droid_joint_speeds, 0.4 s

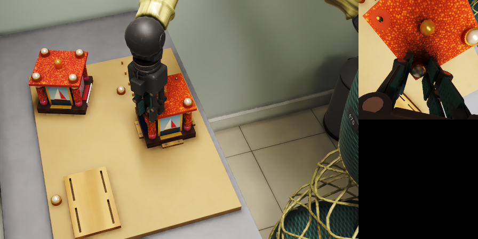R joints 119 41 62 113 -72 -75 -165, 673 -130 159, -1 0 -100, -76 65 1, 28. Torso joints 595. Camera 691 693 1077, -7 -64 -76, -99 11 0

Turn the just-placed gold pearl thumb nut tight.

[0.00, 0.00, 0.00, 0.00, 0.00, 0.00, 0.23, 0.87, 0.001]
